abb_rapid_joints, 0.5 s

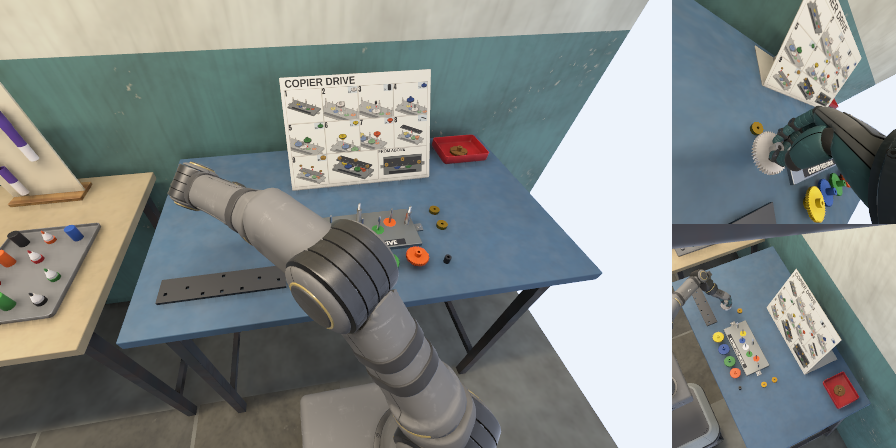R joints -44 32 -6 75 -38 74 95, 506 234 86, 2 -5 -100, 71 -70 4, 7, tips 13 30 105, 20 51 106, 5 49 105. Torso joints 441. Base. Head -9 47. Camera 19 147 574, 68 -11 -73, -16 -99 0
MoveAbsJ [-44.4,31.6,-5.5,75.4,-38.2,74.0,95.4], vmax, fine, tool0;
g_MoveTo 7.1;
Set_thumb [13.1,30.3,104.5];
Set_index [19.9,50.9,105.6];
Set_middle [4.9,49.0,105.3];
Set_torso [441.5];
Set_base [0.0,0.0,0.0];
Set_head [-9.2,46.6];

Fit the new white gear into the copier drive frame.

MoveAbsJ [-35.2,14.6,-10.6,97.6,-40.5,61.0,87.9], vmax, fine, tool0;
g_MoveTo 0.0;
Set_thumb [13.6,40.8,101.5];
Set_index [18.9,44.3,103.6];
Set_middle [4.9,45.7,104.1];
Set_base [-0.1,0.1,0.0];
